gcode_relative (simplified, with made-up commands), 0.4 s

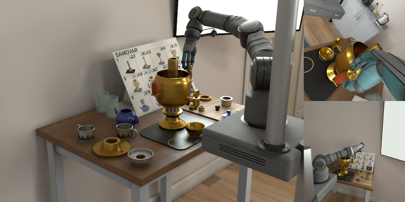R 498 -158 237, 0 1 -100, -25 97 1, 34, tips 13 16 104, 20 62 105, 5 63 105. Base. Camera -581 1220 730, 64 -68 -35, -73 -68 -1

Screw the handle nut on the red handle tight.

G91 G1 X0.0 Y0.0 Z0.0 A0.0 B0.0 C0.0 S5.6
M100 (thumb) 0.4 13.0 -1.8
M100 (index) -0.3 -7.7 -1.2
M100 (middle) 0.0 -7.9 -1.2
